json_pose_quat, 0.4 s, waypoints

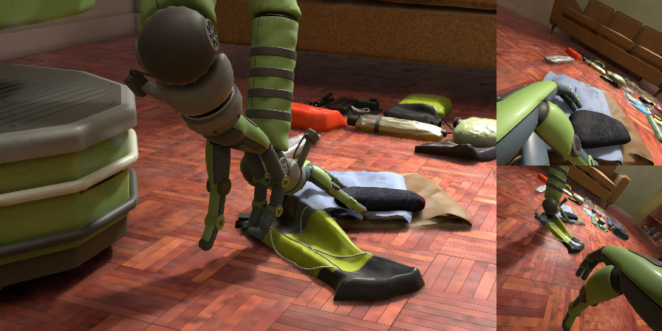R 610 -230 205, 0 0 -100, 34 94 0, 77, tips 15 -4 144, 23 88 144, 6 88 144. L 596 389 48, 69 49 -53, 58 -81 -1, 96, tips 15 15 145, 23 -96 144, 7 -96 143. Camera 948 -1071 552, -34 89 -29, 93 37 3
{"right": {"position": [0.610, -0.230, 0.205], "rotation": [0.002, -0.173, -0.985, 0.000], "gripper": 0.077, "thumb": [0.015, -0.004, 0.144], "index": [0.023, 0.088, 0.144], "middle": [0.006, 0.088, 0.144]}, "left": {"position": [0.596, 0.389, 0.048], "rotation": [0.150, -0.833, -0.265, -0.462], "gripper": 0.096, "thumb": [0.015, 0.015, 0.145], "index": [0.023, -0.096, 0.144], "middle": [0.007, -0.096, 0.143]}}

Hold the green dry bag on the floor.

{"right": {"thumb": [0.015, -0.007, 0.143], "middle": [0.006, 0.088, 0.143]}, "left": {"rotation": [0.149, -0.833, -0.265, -0.463], "gripper": 0.069, "thumb": [0.015, 0.002, 0.145], "index": [0.023, -0.079, 0.144], "middle": [0.006, -0.080, 0.144]}}
